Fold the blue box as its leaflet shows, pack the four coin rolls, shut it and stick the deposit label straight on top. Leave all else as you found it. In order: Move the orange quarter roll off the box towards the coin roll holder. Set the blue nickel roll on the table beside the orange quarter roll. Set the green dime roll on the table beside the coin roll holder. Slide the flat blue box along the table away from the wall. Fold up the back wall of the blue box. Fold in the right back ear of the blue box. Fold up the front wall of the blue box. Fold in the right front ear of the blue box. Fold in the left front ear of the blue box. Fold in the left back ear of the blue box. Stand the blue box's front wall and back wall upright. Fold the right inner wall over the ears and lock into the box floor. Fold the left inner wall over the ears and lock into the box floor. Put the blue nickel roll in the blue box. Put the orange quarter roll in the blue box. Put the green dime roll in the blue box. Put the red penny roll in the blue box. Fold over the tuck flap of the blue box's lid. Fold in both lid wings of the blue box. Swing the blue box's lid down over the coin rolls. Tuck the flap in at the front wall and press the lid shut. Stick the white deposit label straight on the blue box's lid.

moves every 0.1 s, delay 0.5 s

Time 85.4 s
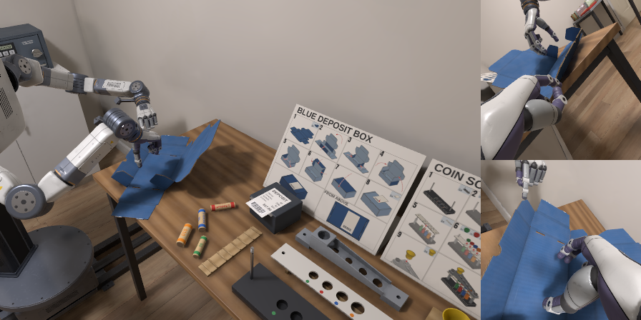C535 R421672499500600500539500592070t515502625i523588625m506588625r490540566l478539559e357659429 L401691568520590460471544585000t533422594i528390621m505460564r490462559l478462555e309658629

R500517500 L499506479e504503497
R500510500 L505499478502501500500
L514486485504502499500
Ri500501500 L521477490506502499500
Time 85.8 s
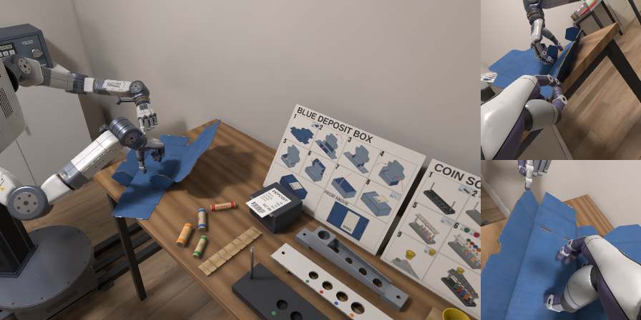C535 R421682500500600500539500592063t515508625i523585625m506586625r490540565l479539559e355663430 L401691567520590460471544585000t533422594i528390621m505460564r490462559l478462555e309658629

L522475488508503499500
Rt500500501i500502500m501501501 L522477482509503499500i501499500
L520482476510503498500
Ri501502500m501502501 L515490471509503498500i501498499
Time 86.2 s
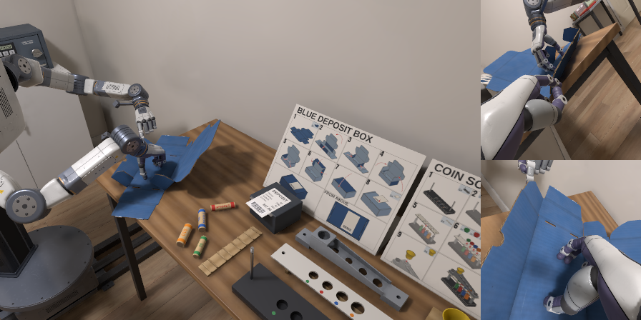C535 R421686500501600500539499592065t515507624i523586625m506587625r490540566l479539560e354665430 L402691561520590462472542586000t533422594i528390621m505460564r490462559l478462555e314659627

L510496468507502499500i500498499
Ri500499500 L502504466505502499500
L495510468503501499500i500496498
Rm500503501 L487516473
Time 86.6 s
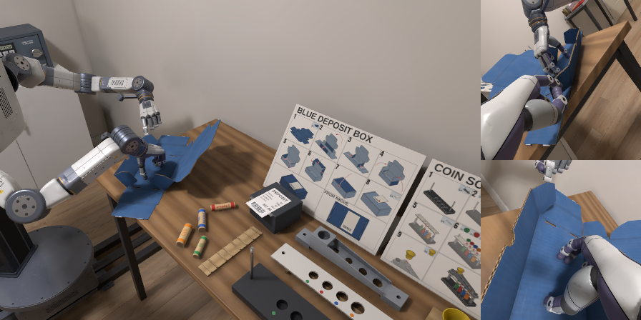C535 R421686500501600500539499592066t515506625i523588625m506586625r490540566l479539560e354665430 L411681554520594473477531592000t533422594i529391622m505460564r490462559l478462555e327656623

L483519478
Rt499499499 L486516486i500499500
Rm500503501 L495507496
L508493510
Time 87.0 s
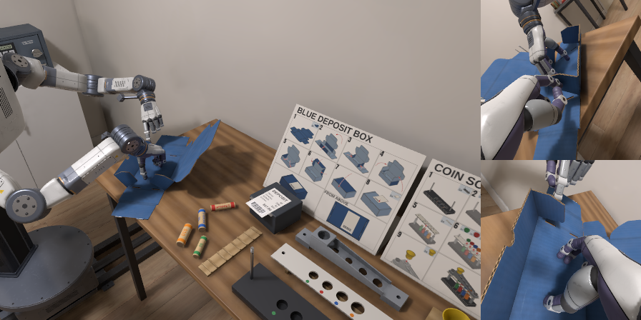C535 R421686500501600500539500592066t515507625i524588625m507586625r490540566l479539560e354665430 L413681542521596480480524595000t533422594i529391622m505460564r490462559l478462555e334658617

L520480523
Rm500504501 L520478536498499501500i500502501
L514485544495498502500
L519493540486493506500
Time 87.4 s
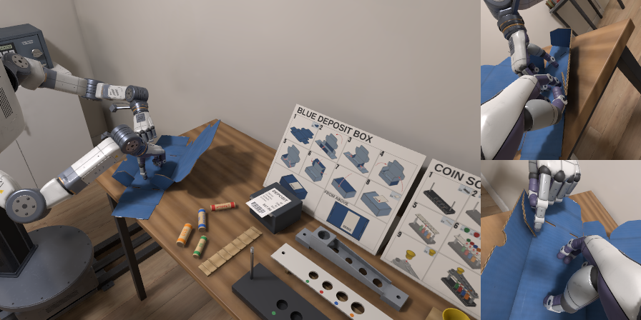C535 R421686500501600500539500592065t515507625i524587625m506587625r490540566l479539560e354665430 L408687535521596480480524595000t532422594i529388620m505460564r490462559l478462555e332661616

L532496531479486512500
Rt500499501 L530495514481479522500
L519491502488476532500e513490497
Rm500505501 L508489495492475536500
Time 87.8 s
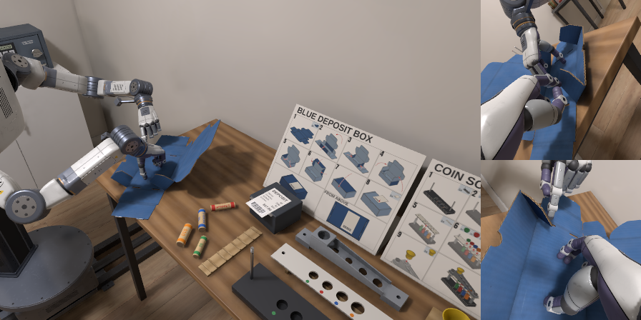C535 R421686500501600501539499592066t515506624i524587625m506587625r490540566l479539560e353665429 L414680547520595477479527594000t533422594i529389621m505460564r490462559l478462555e332657619

L507489495493474538500
L506490495493475538500
L507490495493475539500
L506491495493475539500
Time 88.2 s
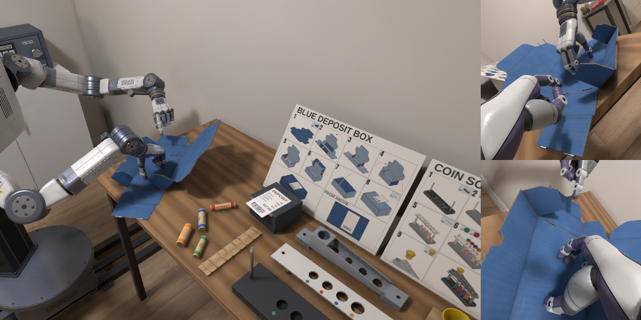C535 R421686500501600501539499592066t515506624i524587625m506586625r490540566l479539560e354665429 L423677555506591458452539579000t533422594i529390621m505460564r490462559l478462555e335657617

L505491496493474538500
Rt500498499 L504492496493474538500
Rm501505500 L504492496493475538500e509489498
L504491495492475539500
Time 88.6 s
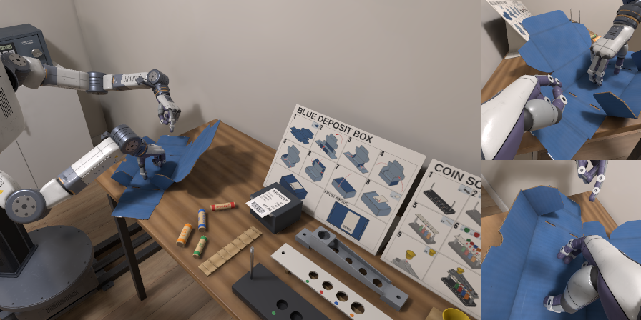C535 R421686500501600500539499592066t515507625i524587625m506587625r490540566l479539560e354665430 L424672552476580446415509552000t533422594i529390621m505460564r490462559l478462555e340651617

L504492496493475538500
Rm500505501 L506495496493477535500
L511498496494479532500
L521507496495485524500
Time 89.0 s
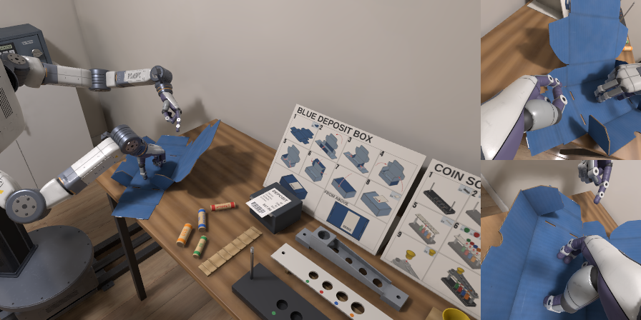C535 R421686500501600500539499592066t515506625i524587625m506587625r490540566l479539560e354665430 L425667550462556426409463520000t533422594i529390621m505460564r490462559l478462555e345647615

Rm500504501 L532514497497490515500
L538520498499495508500
L539521499
L533520499
